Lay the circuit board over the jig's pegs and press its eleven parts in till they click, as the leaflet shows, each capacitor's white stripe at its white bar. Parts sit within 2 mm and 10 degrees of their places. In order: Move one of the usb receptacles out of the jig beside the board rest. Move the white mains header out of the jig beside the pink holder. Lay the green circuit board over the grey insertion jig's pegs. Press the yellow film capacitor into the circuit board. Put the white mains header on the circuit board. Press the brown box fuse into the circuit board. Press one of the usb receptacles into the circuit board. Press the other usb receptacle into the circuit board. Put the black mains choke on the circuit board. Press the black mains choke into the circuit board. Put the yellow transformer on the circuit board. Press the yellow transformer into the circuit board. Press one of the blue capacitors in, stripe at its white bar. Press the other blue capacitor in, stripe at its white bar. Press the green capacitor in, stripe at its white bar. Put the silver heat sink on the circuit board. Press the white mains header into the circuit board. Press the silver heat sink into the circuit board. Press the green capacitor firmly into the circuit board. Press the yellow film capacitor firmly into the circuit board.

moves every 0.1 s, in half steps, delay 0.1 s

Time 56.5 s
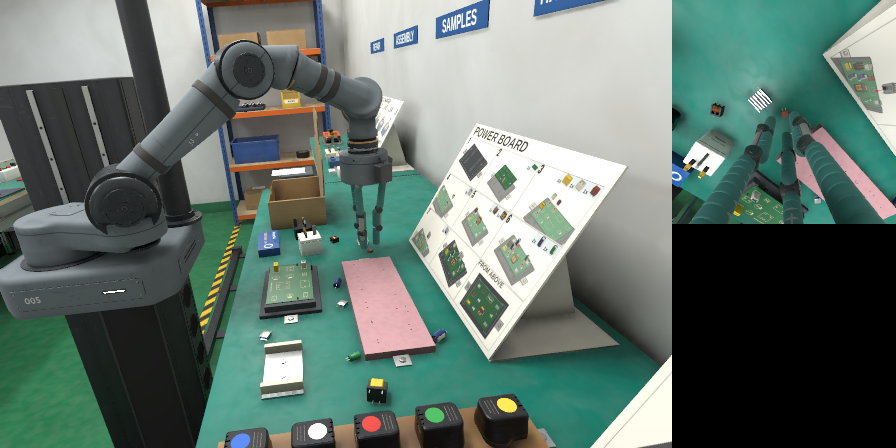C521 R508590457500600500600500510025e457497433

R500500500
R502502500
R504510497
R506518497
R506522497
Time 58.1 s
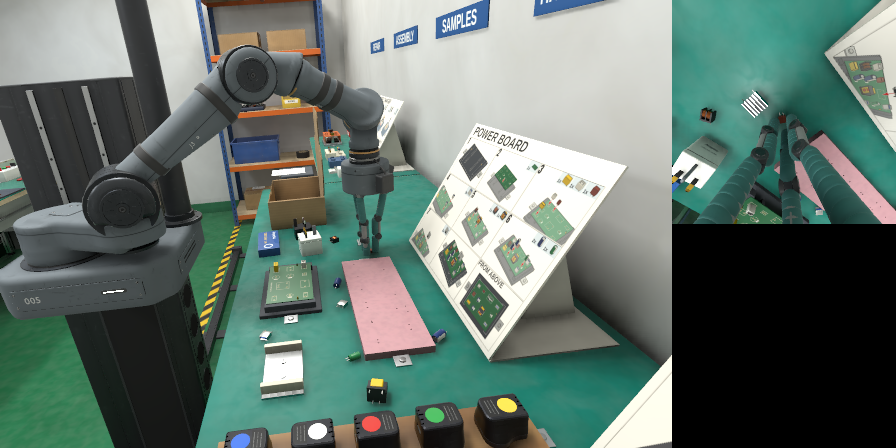C521 R508595456500600501600500510013e458499433

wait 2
R500480500
R497462496498506502500
R484462479496526511500
R468474459494550520500
R457486447491566526500
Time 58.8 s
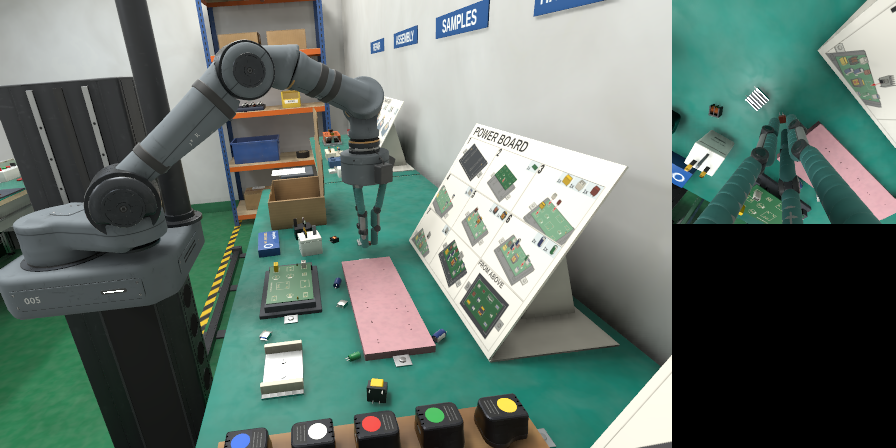C521 R506588453495600499600505497013e458496431

R452496442487570529500
R452500442483572530500
R452502442479570529500
R457504445476564525500
R460506453478556523500
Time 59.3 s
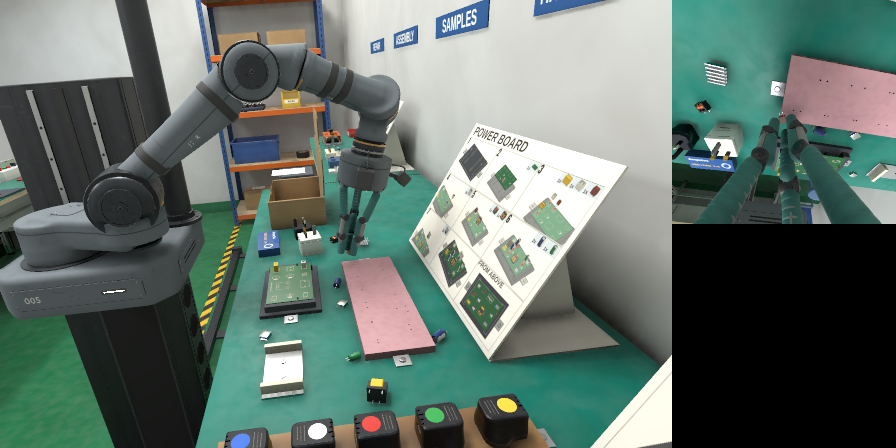C521 R494587438470595497574521437013e462499425

R472514471483538518500
R487522484490518510500
R495516495
R498506498498502500500
hold
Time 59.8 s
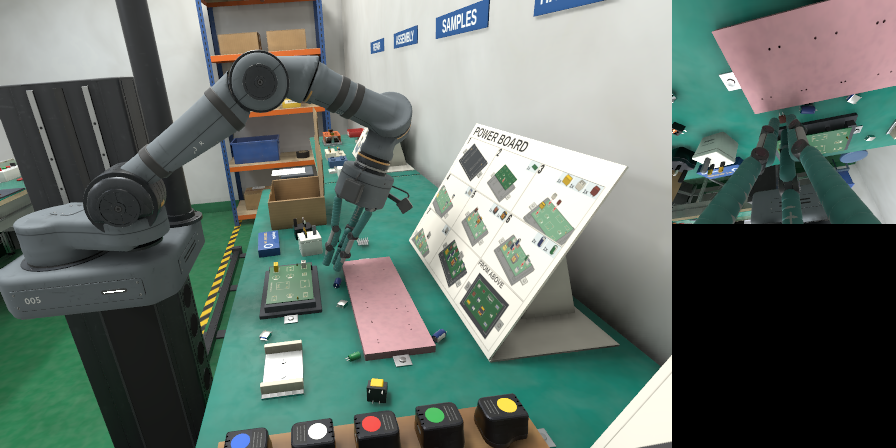C521 R489590433459591496555521419013e465502424

hold
R502506500
R502512500
R504510501
R509504502
